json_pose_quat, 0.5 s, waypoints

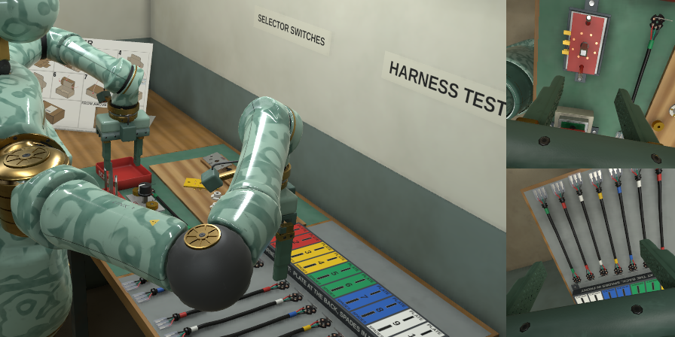R 380 -321 234, 0 0 -100, 0 100 0, 110. L 353 266 147, 0 11 -99, 100 -1 0, 60. Base. Camera -76 -1044 764, 47 78 -41, 87 -49 6
{"right": {"position": [0.380, -0.321, 0.234], "rotation": [0.001, 0.002, 1.000, 0.001], "gripper": 0.110}, "left": {"position": [0.353, 0.266, 0.147], "rotation": [0.040, -0.709, -0.703, -0.038], "gripper": 0.060}, "base": [0.000, 0.000, 0.000]}

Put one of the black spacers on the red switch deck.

{"right": {"position": [0.380, -0.322, 0.233]}, "left": {"position": [0.473, 0.203, 0.123], "rotation": [0.067, -0.867, -0.479, -0.117]}}
